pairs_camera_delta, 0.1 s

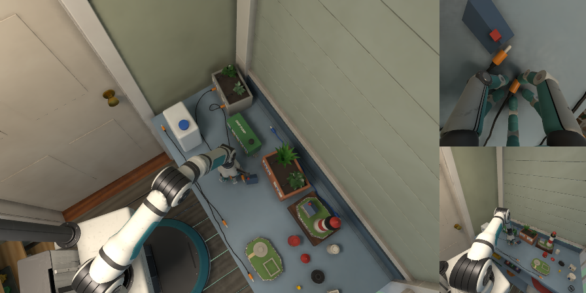R 54 144 1487, 11 46 88, -99 16 4, 35, tips 0 -25 146, 26 -8 147, 15 21 147, -14 21 146, -24 -8 146. Base. Camera 1474, -4 -32 -95

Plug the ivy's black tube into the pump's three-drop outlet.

position x=+0 y=+1 z=+3 rotation rx=+0.2 ry=+0.0 rz=+0.0 grip=+1 thumb thumb_x=+0 thumb_y=+0 thumb_z=+0 index index_x=-4 index_y=+1 index_z=+0 middle middle_x=+0 middle_y=+0 middle_z=+0 ring ring_x=-1 ring_y=+0 ring_z=+0 little little_x=-1 little_y=+0 little_z=+0 | base forward=+0 left=+0 turn_left=+0.0
